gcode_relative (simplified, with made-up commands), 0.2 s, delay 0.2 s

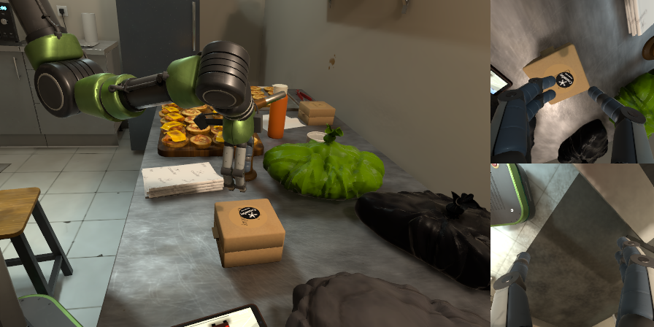R 600 -221 825, 0 0 -100, 100 0 0, 126, tips 0 -75 146, 12 74 147, -12 74 147. L 563 398 961, 1 14 -99, -35 93 13, 48, tips 0 33 146, 12 -33 147, -12 -33 147. Camera 889 -74 1271, -50 74 -45, 81 58 6

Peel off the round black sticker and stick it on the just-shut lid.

T2 G91 G1 X0.0 Y0.0 Z0.0 A0.0 B0.0 C0.0 S49.9
